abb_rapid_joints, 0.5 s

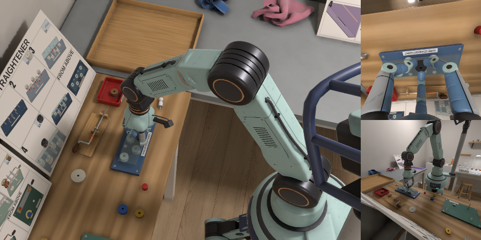R joints 30 20 109 8 42 -76, 382 -233 58, 2 0 -100, 78 63 1, 18, tips 0 -17 146, 16 5 146, -14 10 146. Torso joints 209. Base. Camera 327 500 1242, -5 -55 -83, -100 2 4
MoveAbsJ [30.5,20.4,108.7,8.5,41.6,-75.5], vmax, fine, tool0;
g_MoveTo 18.2;
Set_thumb [0.0,-17.0,145.5];
Set_index [15.9,5.4,146.0];
Set_middle [-14.4,9.9,146.2];
Set_torso [208.5];
Set_base [0.0,0.0,0.0];

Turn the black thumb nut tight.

MoveAbsJ [30.4,20.5,108.6,7.7,41.5,-11.5], vmax, fine, tool0;
g_MoveTo 3.5;
Set_thumb [0.0,-8.9,141.9];
Set_index [0.9,1.6,139.0];
Set_middle [-1.9,1.4,139.7];
